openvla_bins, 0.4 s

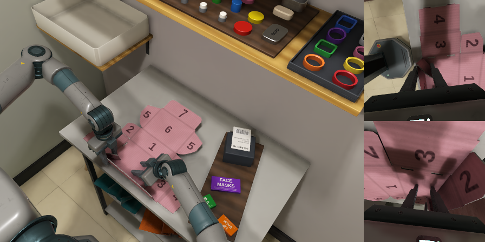R -174 193 1266, -57 10 81, -62 59 -51, 41. L -291 149 1261, -6 61 79, 62 -60 51, 40. Base. Camera 1142, 6 -62 -78

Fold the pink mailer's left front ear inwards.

128 128 128 128 128 128 81 143 138 117 119 150 139 142 128 128 128
